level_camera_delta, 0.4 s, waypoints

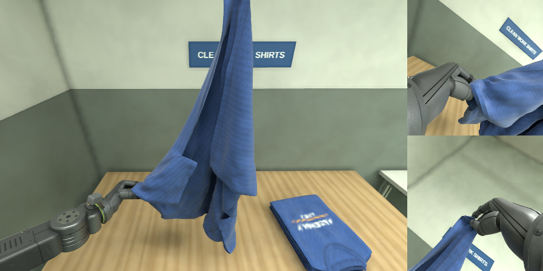R 72 -71 448, -29 51 81, -16 -86 49, 0, tips 16 44 100, 19 55 107, 3 45 102, -10 44 102, -24 45 92. L -173 420 433, 90 23 37, 38 1 -93, 0, tips 13 -37 104, 19 -44 106, 3 -41 106, -10 -39 102, -23 -39 92. Base. Head 0 29. Camera 829, 0 48 88, 100 0 0

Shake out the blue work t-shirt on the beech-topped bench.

R531506496495505499500t503526480i497470486m501495497r500500500l500500500 L460466497497517524501t507461472i495527484m502513492r500500500l500500500 B500500500 E500500
